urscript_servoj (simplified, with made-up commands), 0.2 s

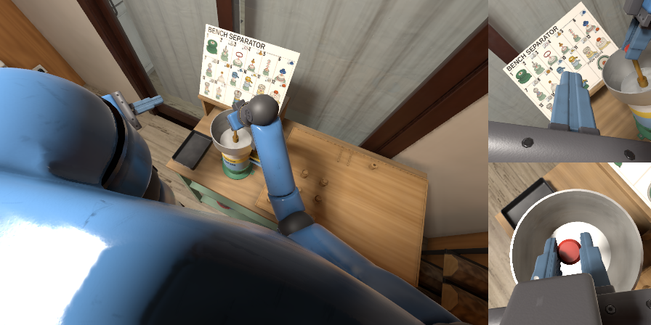R joints -49 28 105 7 -95 -8, 454 249 369, 31 53 -79, 86 -50 0, 25. L joints 82 5 142 94 -107 103, 323 411 503, 92 -33 -21, -38 -63 -67, 0. Torso joints 737. Base. Camera 86 28 902, 40 20 -90, 45 -89 0
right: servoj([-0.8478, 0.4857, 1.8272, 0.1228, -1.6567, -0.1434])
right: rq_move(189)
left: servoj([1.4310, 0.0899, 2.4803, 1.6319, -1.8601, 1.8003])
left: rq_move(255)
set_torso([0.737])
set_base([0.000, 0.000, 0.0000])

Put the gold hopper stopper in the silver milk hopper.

right: servoj([-0.8469, 0.4715, 1.8065, 0.1237, -1.6268, -0.1478])
right: rq_move(255)
left: servoj([1.4275, 0.0910, 2.4773, 1.6283, -1.8589, 1.7991])
set_base([0.000, 0.000, 0.0003])
